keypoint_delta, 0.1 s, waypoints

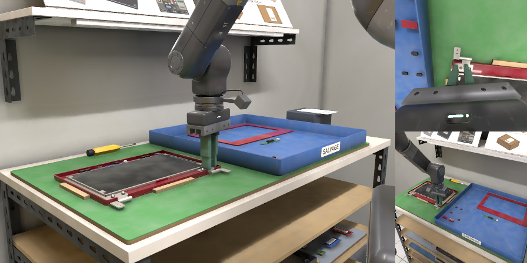R 25 236 823, 0 100 0, -55 0 -83, 13. Base. Camera 1064, 0 20 98, 100 0 0

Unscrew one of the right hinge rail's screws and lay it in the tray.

R500499500493500490506500511 B500500500
